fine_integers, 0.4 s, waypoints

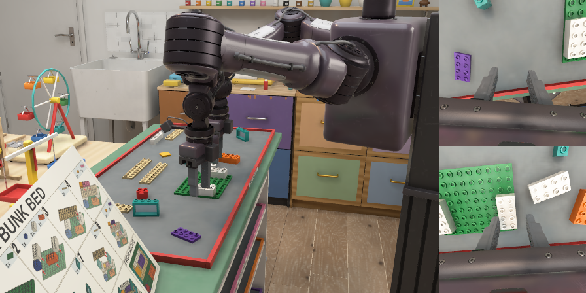R 478 4 72, 1 0 -100, 28 -96 0, 39. L 381 241 83, 0 0 -100, 3 -100 0, 44. Base. Camera -187 1098 530, 49 -81 -32, -86 -51 0
47763,424,7181,31070,4408,99,3943,38103,24134,8345,-31401,-526,-41,4442,0,0,0

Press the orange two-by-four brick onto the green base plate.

51384,-15162,8714,30995,4913,-36,4443,38113,24081,8338,-31398,-525,-42,4442,-4,-4,0
